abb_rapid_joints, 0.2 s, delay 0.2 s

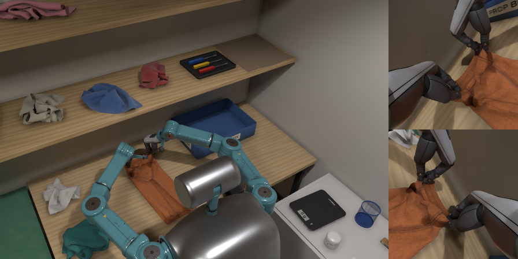R joints 104 17 -78 65 69 -64 22, 707 -54 75, 3 0 -100, 88 47 3, 0, tips 14 39 125, 22 49 125, 2 50 125. L joints 103 21 -79 75 62 -69 38, 694 77 74, 3 0 -100, -95 30 -3, 0, tips 15 -39 125, 22 -51 126, 3 -46 124. Torso joints 169. Base. Camera -441 483 1311, 63 -43 -65, -54 -84 4
T_ROB_R: MoveAbsJ [103.5,16.8,-77.9,65.4,69.3,-63.9,21.6], vmax, fine, tool0;
T_ROB_R: g_MoveTo 0.0;
T_ROB_R: Set_thumb [14.1,39.4,125.1];
T_ROB_R: Set_index [21.6,49.1,125.3];
T_ROB_R: Set_middle [1.5,50.2,125.1];
T_ROB_L: MoveAbsJ [103.4,21.3,-79.1,74.9,61.9,-68.6,38.1], vmax, fine, tool0;
T_ROB_L: g_MoveTo 0.0;
T_ROB_L: Set_thumb [14.8,-39.1,125.0];
T_ROB_L: Set_index [21.8,-51.0,125.9];
T_ROB_L: Set_middle [2.7,-45.9,124.0];
Set_torso [168.8];
Set_base [0.0,0.0,0.0];

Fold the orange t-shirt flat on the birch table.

T_ROB_R: MoveAbsJ [104.6,19.9,-77.3,72.6,68.4,-66.3,25.8], vmax, fine, tool0;
T_ROB_R: g_MoveTo 0.4;
T_ROB_R: Set_thumb [19.7,76.3,106.3];
T_ROB_R: Set_index [17.7,24.4,112.2];
T_ROB_R: Set_middle [4.6,39.8,119.2];
T_ROB_L: MoveAbsJ [104.6,23.6,-78.3,81.5,61.4,-71.6,41.7], vmax, fine, tool0;
T_ROB_L: Set_thumb [19.8,-76.4,105.5];
T_ROB_L: Set_index [17.8,-24.6,111.5];
T_ROB_L: Set_middle [5.5,-37.7,119.0];
Set_base [0.0,0.1,0.0];
